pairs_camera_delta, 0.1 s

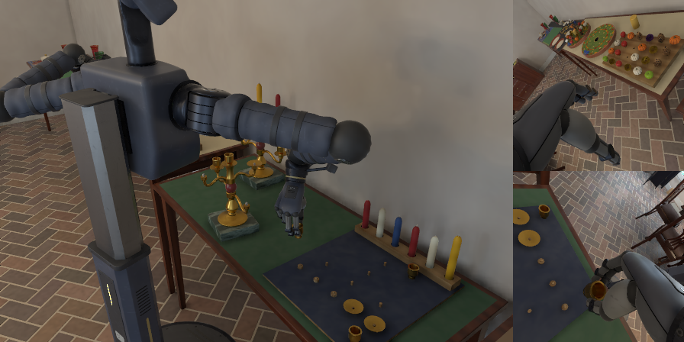R 121 167 1222, 13 83 55, -40 55 -73, 25, tips 15 26 124, 24 66 125, 6 65 125, -10 41 57, -22 41 51. L -630 -277 1615, 3 89 45, 19 44 -88, 96, tips 15 12 123, 21 -106 124, 4 -106 125, -13 -107 122, -28 -104 102. Camera 889, -3 -89 -45

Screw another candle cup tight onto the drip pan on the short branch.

R: position x=-20 y=-51 z=+32 rotation rx=-0.1 ry=-4.0 rz=-2.0 grip=-15 thumb thumb_x=+1 thumb_y=+14 thumb_z=-4 index index_x=-1 index_y=-7 index_z=-2 middle middle_x=+0 middle_y=-8 middle_z=-3 ring ring_x=+0 ring_y=+0 ring_z=+0 little little_x=+0 little_y=+0 little_z=+0 | L: position x=+0 y=+0 z=+0 rotation rx=+0.0 ry=+0.0 rz=-0.1
